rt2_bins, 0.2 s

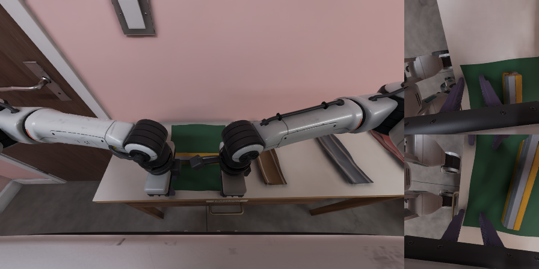R 288 -71 813, 1 0 -100, 100 0 1, 40. L 289 101 813, 0 0 -100, 100 -1 0, 40. Base. Head 0 52. Camera 145 0 1273, 61 0 -79, 0 -100 0

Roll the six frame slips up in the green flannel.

0 128 129 128 128 129 128 183 128 128 128 128 128 128 184 128 128 128 128 128
